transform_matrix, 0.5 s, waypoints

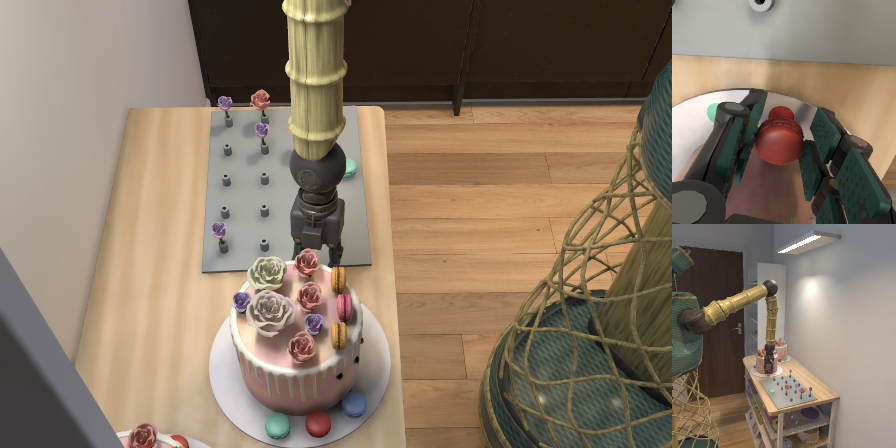R 615 -336 63, 12 13 -98, -69 72 1, 40. Camera 1009 277 1169, -34 -49 -80, -82 58 0
matrix: -0.714 -0.690 0.120 0.615 -0.677 0.724 0.131 -0.336 -0.177 0.013 -0.984 0.063; gripper: 0.040

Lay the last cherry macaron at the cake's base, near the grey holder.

matrix: -0.713 -0.690 0.124 0.618 -0.676 0.724 0.139 -0.335 -0.186 0.015 -0.983 0.031; gripper: 0.039
